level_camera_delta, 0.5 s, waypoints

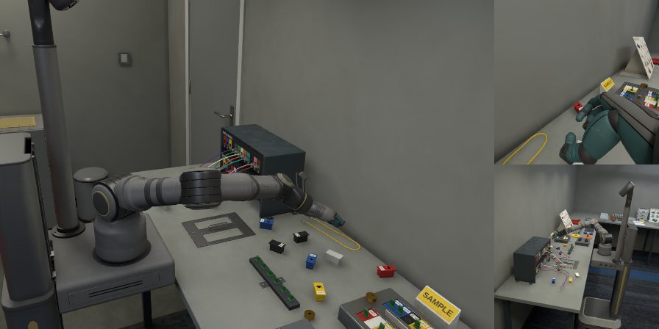R 288 576 1039, 49 69 53, 73 1 -68, 13, tips 15 22 91, 14 57 92, 5 37 62. Base. Camera 706, 2 36 93, 100 -5 0

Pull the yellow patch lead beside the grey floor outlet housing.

R587582516500503499501t500500499i500500500m500500500 B500500500
